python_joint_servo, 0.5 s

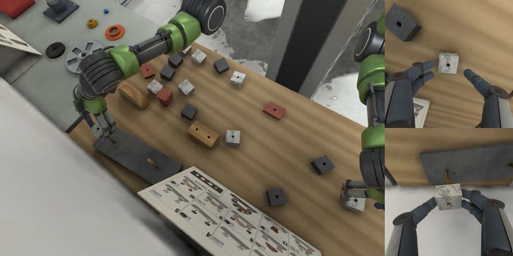R joints 2 19 89 -34 -78 -95, 678 -285 139, 40 9 -91, -19 98 1, 38, tips 0 -27 144, 12 28 146, -12 28 146. L joints 21 -11 114 -40 -98 -101, 350 400 64, 0 0 -100, -31 95 0, 57, tips 0 38 146, 12 -37 147, -12 -37 146. Torso joints 726. Base. Camera 649 176 739, -23 -36 -91, -66 74 -13
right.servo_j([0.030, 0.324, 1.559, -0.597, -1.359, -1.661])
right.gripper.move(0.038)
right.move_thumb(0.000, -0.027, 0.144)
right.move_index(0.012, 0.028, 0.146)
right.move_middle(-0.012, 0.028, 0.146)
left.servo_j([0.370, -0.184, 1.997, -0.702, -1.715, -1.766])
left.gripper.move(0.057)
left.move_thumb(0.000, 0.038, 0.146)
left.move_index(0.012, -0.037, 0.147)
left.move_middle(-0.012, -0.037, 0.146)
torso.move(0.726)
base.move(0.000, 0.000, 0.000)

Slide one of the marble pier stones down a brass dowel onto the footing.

right.servo_j([0.031, 0.312, 1.499, -0.607, -1.299, -1.620])
right.gripper.move(0.023)
right.move_thumb(0.000, -0.006, 0.137)
right.move_index(0.012, 0.010, 0.141)
right.move_middle(-0.012, 0.010, 0.141)
left.gripper.move(0.058)
left.move_middle(-0.012, -0.037, 0.147)
